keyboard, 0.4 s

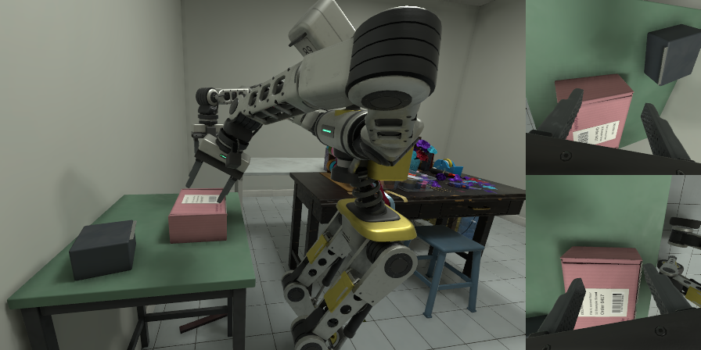R -187 173 846, 0 100 0, 91 0 42, 70. L -129 188 540, -47 87 14, -88 -46 -6, 70. Base. Camera 1169, 1 26 96, 100 -4 0

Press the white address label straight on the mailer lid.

esc
